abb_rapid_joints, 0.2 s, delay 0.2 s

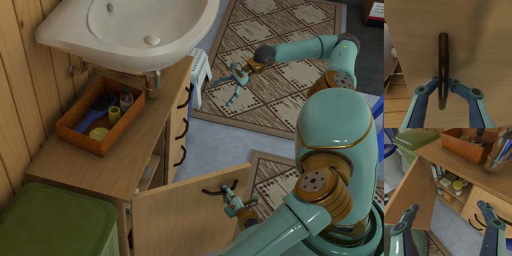R joints 132 104 -118 136 96 -35 72, 404 -229 329, 60 56 -58, 68 -73 0, 80, tips 0 -46 96, 0 45 97. L joints 72 40 -126 122 -69 -63 112, 333 -10 169, 70 -71 -13, -9 10 -99, 0, tips 0 -1 92, 0 -3 96. Torso joints 23. Camera 283 780 1214, 13 -68 -72, -96 -26 7
T_ROB_R: MoveAbsJ [132.0,104.4,-117.5,135.7,95.6,-35.0,72.1], vmax, fine, tool0;
T_ROB_R: g_MoveTo 80.0;
T_ROB_R: Set_thumb [0.0,-45.8,96.4];
T_ROB_R: Set_index [0.0,45.1,96.8];
T_ROB_L: MoveAbsJ [71.6,39.7,-125.7,122.4,-68.7,-62.5,112.1], vmax, fine, tool0;
T_ROB_L: g_MoveTo 0.0;
T_ROB_L: Set_thumb [0.0,-1.2,91.7];
T_ROB_L: Set_index [0.0,-3.0,95.6];
Set_torso [23.2];

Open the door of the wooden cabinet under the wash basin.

T_ROB_R: MoveAbsJ [130.5,99.6,-118.8,134.4,89.8,-33.3,78.1], vmax, fine, tool0;
T_ROB_R: g_MoveTo 80.3;
T_ROB_R: Set_thumb [0.0,-45.9,96.0];
T_ROB_R: Set_index [0.0,45.3,96.7];
T_ROB_L: MoveAbsJ [71.2,40.6,-125.4,122.7,-69.6,-61.9,112.2], vmax, fine, tool0;
T_ROB_L: Set_thumb [0.0,-24.6,66.8];
T_ROB_L: Set_index [0.0,32.0,45.6];
